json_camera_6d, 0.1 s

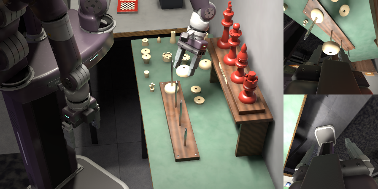R -177 118 1322, 2 75 66, -64 52 -57, 94. L 154 -94 1579, -28 88 38, 70 46 -55, 57. Base. Camera 1163, -2 -75 -66
{"right": {"position": [-0.177, 0.118, 1.322], "rotation": [0.770, 0.413, -0.487, -0.638, 0.520, -0.568], "gripper": 0.094}, "left": {"position": [0.154, -0.094, 1.579], "rotation": [0.656, -0.119, 0.745, 0.702, 0.459, -0.545], "gripper": 0.057}, "base": [0.000, 0.000, 0.000]}

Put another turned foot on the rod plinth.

{"right": {"position": [-0.177, 0.118, 1.321], "rotation": [0.770, 0.413, -0.487, -0.638, 0.520, -0.568], "gripper": 0.094}, "left": {"position": [0.151, -0.092, 1.577], "rotation": [0.657, -0.120, 0.745, 0.702, 0.459, -0.545], "gripper": 0.051}, "base": [0.000, 0.000, 0.000]}
